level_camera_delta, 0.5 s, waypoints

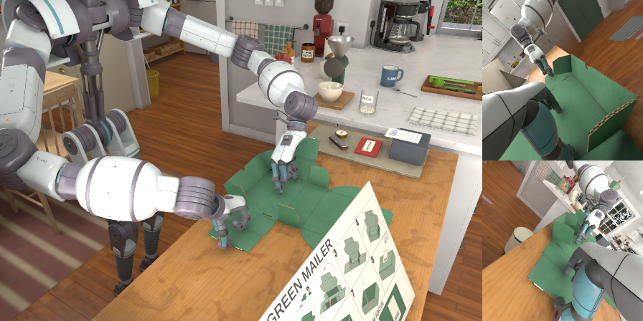R -26 714 770, 20 98 -2, 51 -9 85, 35, tips 22 20 140, 23 97 143, 8 54 93. L 137 702 1006, 15 98 -10, 53 1 85, 52, tips 20 -7 153, 20 -105 154, 9 -54 92. Base. Camera 725, -1 52 85, 100 2 0

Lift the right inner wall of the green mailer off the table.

R507512507502500499502t502498503i500500500m500500500 L501512500501501501497t501497500i501499500m500500499 B500500500
